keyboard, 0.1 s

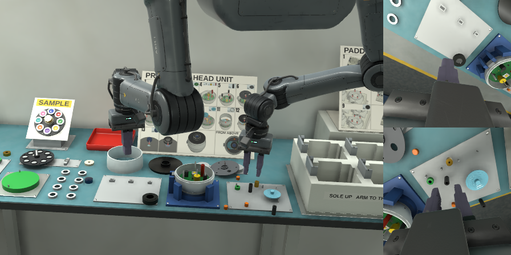R 218 697 1291, 0 100 0, 96 0 -29, 28. L -161 623 1252, 0 100 0, 93 0 36, 0. Base. Camera 780, 2 40 92, 100 -4 0

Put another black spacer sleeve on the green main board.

R> f10
